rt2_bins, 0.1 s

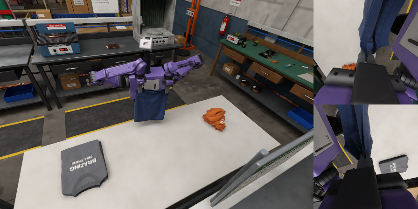R 320 -111 1223, 0 0 -100, 100 2 0, 5. L 320 105 1192, 0 0 -100, -100 -2 0, 8. Base. Camera 1213 -258 1909, -71 23 -67, 25 97 7

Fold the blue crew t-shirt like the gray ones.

0 128 128 128 128 128 128 255 128 128 128 128 128 128 235 118 128 118
